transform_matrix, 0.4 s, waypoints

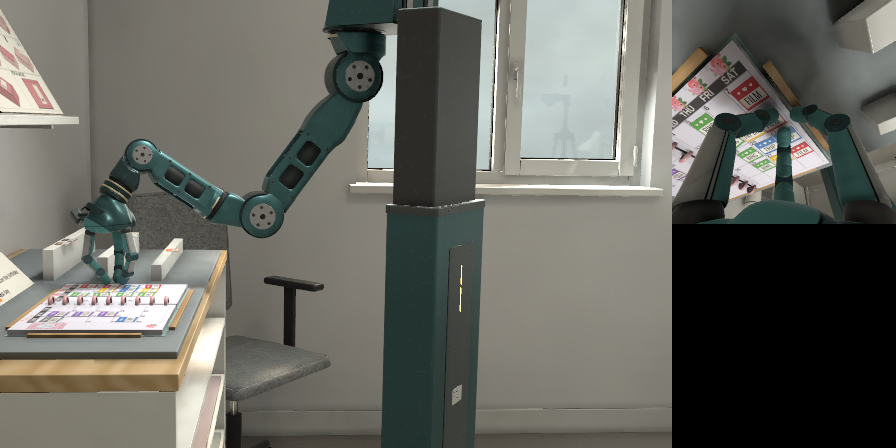R 404 358 898, -6 -3 -100, -47 -88 6, 18, tips 0 -16 152, 15 9 153, -16 9 153. Base. Camera -799 1478 1205, 52 -84 -12, -85 -53 2
matrix: 0.880 -0.471 -0.062 0.404 -0.473 -0.880 -0.034 0.358 -0.039 0.059 -0.998 0.898; gripper: 0.018; thumb: 0.000 -0.016 0.152; index: 0.015 0.009 0.153; middle: -0.016 0.009 0.153
base: 0.000 0.000 0.000

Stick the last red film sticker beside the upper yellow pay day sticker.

matrix: 0.925 -0.378 -0.029 0.399 -0.378 -0.925 -0.020 0.361 -0.019 0.029 -0.999 0.898; gripper: 0.014; thumb: 0.000 -0.015 0.152; index: 0.012 0.007 0.152; middle: -0.013 0.007 0.151
